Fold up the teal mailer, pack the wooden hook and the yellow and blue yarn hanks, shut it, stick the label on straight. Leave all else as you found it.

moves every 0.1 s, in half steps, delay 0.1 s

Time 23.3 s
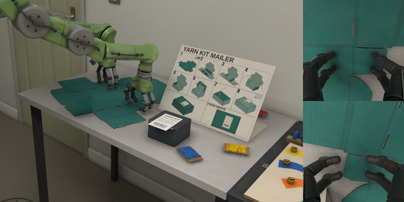C523 R490659598487598511425483564047t518468631i518531631m482531631r482468630e437575550 L449657660501600500442500582079t519548647i518452647m482452647r482549647e383573625

R490508516 Li500499501
R488504516504500496500
R490500510510500490500 Li500498501
R492496506516504482500r500504500 Lr500497501
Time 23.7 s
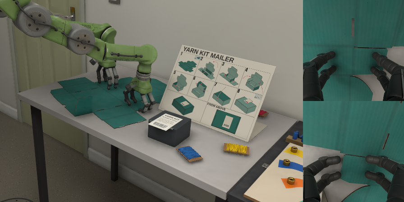C523 R489660600489599512425483564047t518468630i518531631m482531631r482465630e436576550 L449657660501600500442500581079t519548647i518453647m482452647r482549647e383573625

R494492508519510475500r500506500
R496486512517520474500r500508499 Lm500500499
R496482516513530480500
R497474520510536488500r500509498
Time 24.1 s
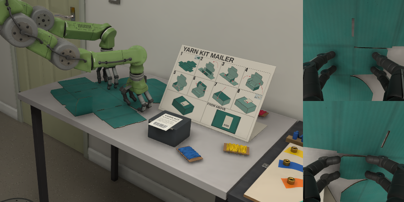C523 R489658601506597523428488568047t518468631i518531631m482531631r482464632e423588542 L449657660501600500442500581079t519548647i518453647m482452647r482549647e383573626

R497464524506538498500r500509498 Li500497501m500499500r500496501
R491456530500532506500t500504500
R483450538496522512500t500506499r500501499
R471458545492506514500t500508499r500497500
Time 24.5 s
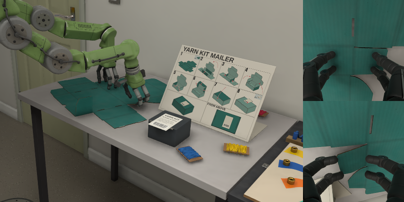C523 R489651604516596524447488584053t518463631i518531631m482531631r482472630e419589542 L449657660501600500442500581079t519548647i518453647m482452646r482549647e383573626

R461474551488490514500t500510499r500496501
R455490555488482512500
R448502563492484508500t500508500r500495503
R446520565496490506500t500506500r500493504 Li500497501r500496501
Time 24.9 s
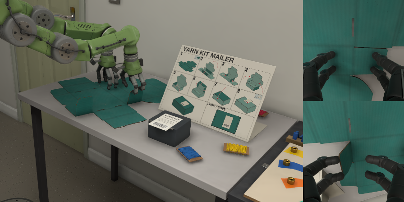C523 R483643613507598517445490583047t518468630i518531631m482531631r482474627e422583551 L449657661501600500442500581080t519548647i518452647m482452646r482548647e383573626

R452540561498496504500r500491505
R459552551t500502500
R469548543t500499500r500499500
R479548529r500501499
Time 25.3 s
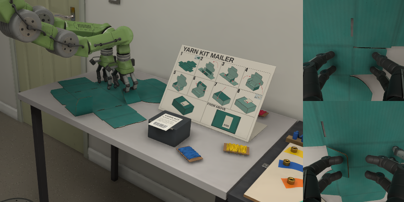C523 R473649626504599515441490580042t518473630i518531631m482531631r482467632e421581558 L449657661501600500442500581081t519548647i518451646m482452646r482547646e383573626

R488546518t500498500r500502499
R494532510t500498500
R498516504t500497500 Li500499501
R500504500500500502500 Lr500498501
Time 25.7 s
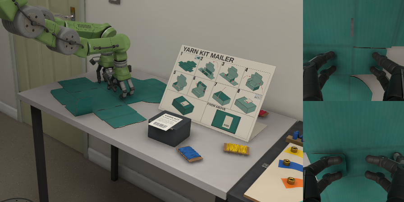C523 R470657630504599515441490580043t518472629i518531631m482531631r482468631e421579562 L449657661501600500442500581081t519548647i518451647m482452646r482547646e383573626

R502496496500500508500t500497503
R508480490500500514500
R514458482499500520500t500498502
R521444473498500518500
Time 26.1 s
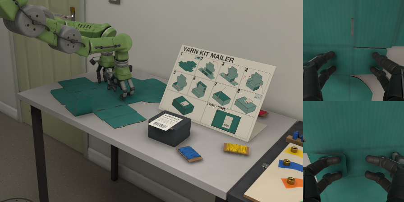C523 R470656630499599515442487580046t518469631i518531631m482531631r482468631e423578562 L449657661501600500442500581080t519548647i518452647m482452646r482548646e383573626

R529440465498498512500
R531446457
R531448457t500501499 Li500499501
R527458463
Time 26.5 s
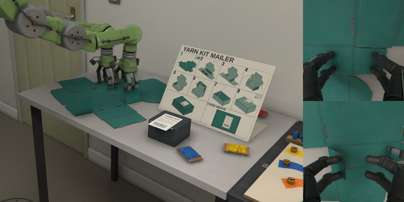C523 R474646624490598514443483580047t518468631i518531631m482531631r482468631e428575559 L449657661501600500442500581080t519548647i518452647m482452646r482548646e383573626

R521470475
R512484486
hold
hold
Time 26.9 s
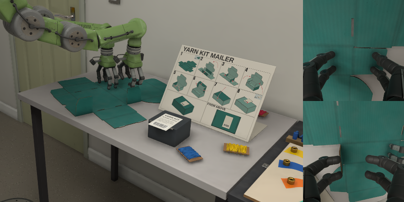C523 R479637617490598514443483580046t518469631i518531631m482531631r482468631e429574556 L449657661501600500442500581080t519548647i518452646m482452646r482548646e383573626

hold
hold
hold
R504500498496500498500t500496505i500506507m500506507r500494507 L492520494t500495498i500505498m500506497r500493498
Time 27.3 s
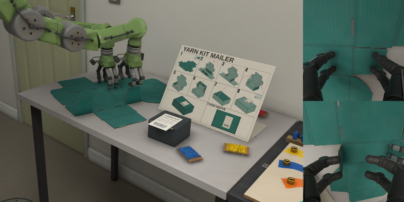C523 R479637617490599514443483580046t518469631i518531631m482531631r482468631e429574556 L449657661501600500442500581080t519548647i518452646m482452646r482548646e383573626

R508502494492500494500t500491512i500511514m500511514r500489515 L492514494t500490492i500511490m500512490r500488490
R512502486488500490500t500484515i500514514m500514514r500486514 L492500496t500489489i500513489m500514486r500487489
R513506480484500486500i500510508m500510508r500490508 L492482498t500490488i500513487m500506492r500488487
R509522480484500488500i500505503m500505503 L486468508496506498500t500497495i500505493m500504493r500496493
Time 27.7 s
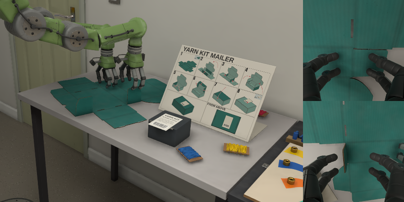C523 R481638615494599509442489581068t518459642i518543643m482543643r482457644e429574557 L449658660500600500442500581060t519538639i518462638m482464637r482537638e382574625

R504544486488500492500 L476472517492510496500i500503496r500497496
R502560492 L473488525490514494500t500501501
R500564496 L471504527490518494500t500498498
R500554498500500498500 L471510531490518494500t500497497i500501499m500501499r500499499
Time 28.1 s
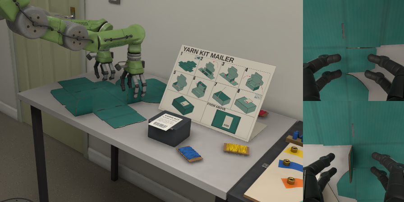C523 R483646612499600500442500581080t518452647i518548646m482548646r482452646e429574559 L445653664502600495447505585051t519535635i518468631m482468631r482532631e379575627

R498540500 L473510529490518494500t500493499i500510497m500510497r500490497
R496532498 L475506525490516494500t500500499i500500499m500500501r500501500
R496528496 L476504519492514494500t500500498i500498500m500498501r500502500
R498522496 L480504513494510496500i500495501r500505501
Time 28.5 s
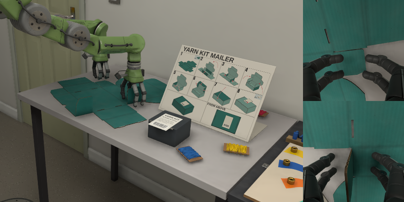C523 R484657613500600500442500581080t518452647i518548646m482548646r482452646e430575560 L440655671506599486460515591043t519531632i518472629m482472630r482528630e376574632

R496526494 L488502508t500500499
Ri500501501m500501501 L498502506
hold
R498524492i500502502
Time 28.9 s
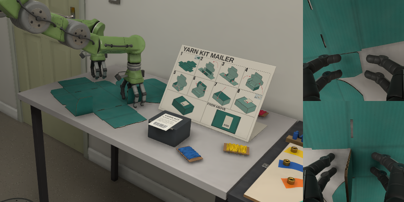C523 R484657613499600502442498581079t518452647i518547645m482547646r482452646e431573560 L437655672507598484464517592047t519532631i518469630m482469630r482531630e376573635

Rm500502502
hold
Ri500501502m500502502r500500501
hold
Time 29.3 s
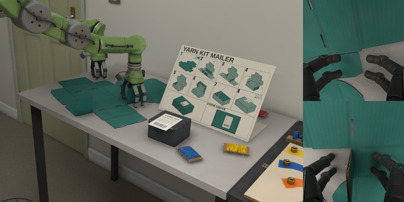C523 R484657613499600503441497581080t518452647i518548646m482548646r482452646e432573560 L437656672507599484464517592047t519532631i518468630m482469630r482531630e376573635

L506502502
hold
hold
hold
